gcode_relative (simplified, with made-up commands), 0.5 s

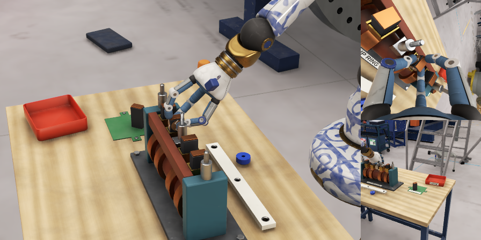R 574 0 181, 73 -1 -68, 34 -86 37, 21, tips 0 -19 146, 16 9 145, -16 9 145. Camera 897 1100 832, -25 -83 -50, -95 30 -1

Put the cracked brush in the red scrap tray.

G91 G1 X0.5 Y0.1 Z11.1 A0.0 B0.0 C0.0 S5.2
M100 (thumb) 0.0 2.4 -0.7
M100 (index) -1.5 -1.1 -1.1
M100 (middle) 2.8 -2.0 -2.3
